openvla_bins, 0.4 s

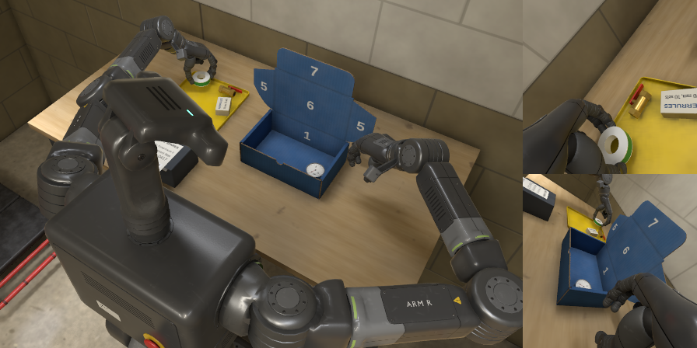R 235 -11 1148, -8 51 85, -46 -78 42, 35, tips 14 22 124, 23 72 125, 6 72 125, -10 40 66, -22 39 60. L -185 -298 1504, 0 64 77, -84 42 -35, 47, tips 15 -16 124, 24 -78 126, 6 -78 125, -10 -42 56, -22 -42 51. Base. Camera 1870, 0 -64 -77

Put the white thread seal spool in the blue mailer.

128 128 128 128 128 128 92 128 128 128 128 128 128 128 128 128 128 128 128 128 128 128 155 151 75 127 137 139 83 128 128 128 128 128 128 128 128 128 128 128 128 128 128 128 128 128 128
